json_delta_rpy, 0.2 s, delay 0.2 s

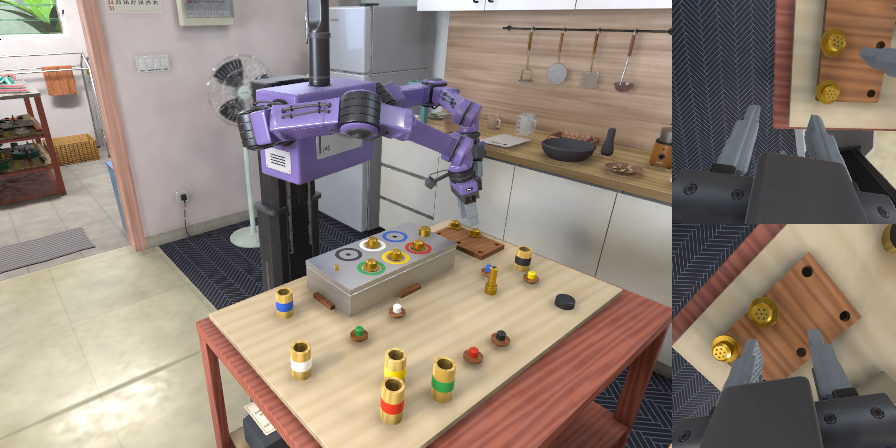R 474 169 100, 18 20 -96, 75 -66 0, 47. L 402 302 152, 21 -8 -97, -30 -95 1, 47. Base. Camera 1010 -970 634, -62 67 -42, 74 68 -1

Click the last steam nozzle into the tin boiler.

{"right": {"position": {"x": 0.2, "y": 1.9, "z": -3.5}}, "left": {"position": {"x": -0.6, "y": 3.6, "z": -2.4}, "rotation": {"roll": 0.0, "pitch": 0.0, "yaw": 0.6}}}
